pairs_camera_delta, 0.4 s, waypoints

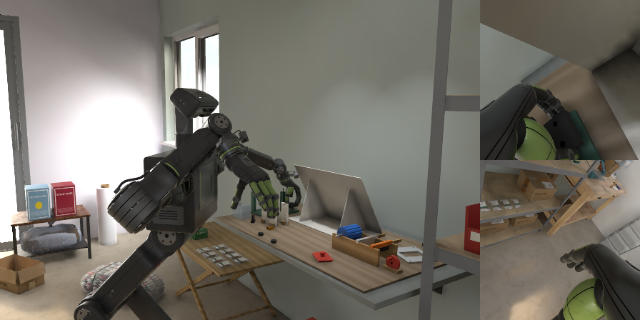R 35 121 1015, 0 99 14, 84 8 -54, 96, tips 15 -12 123, 21 106 124, 4 106 125, -13 107 122, -28 104 102. L 268 226 2100, -7 99 12, -77 2 -64, 50, tips 16 -15 124, 22 -80 125, 6 -79 125, -11 -43 56, -22 -42 51. Base. Camera 571, 0 -99 -14

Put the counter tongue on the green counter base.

R: position x=+0 y=+0 z=-2 rotation rx=+0.1 ry=+0.0 rz=+0.0 thumb thumb_x=+0 thumb_y=+0 thumb_z=+0 index index_x=+0 index_y=+0 index_z=+0 ring ring_x=+0 ring_y=+0 ring_z=+0 | L: position x=-2 y=+8 z=+3 rotation rx=+1.7 ry=+1.7 rz=+0.9 grip=-14 thumb thumb_x=+2 thumb_y=-42 thumb_z=-14 index index_x=-1 index_y=+20 index_z=-4 middle middle_x=+0 middle_y=+23 middle_z=-7 ring ring_x=+1 ring_y=+1 ring_z=+1 little little_x=+1 little_y=+0 little_z=+1 | base forward=+0 left=+0 turn_left=+0.0
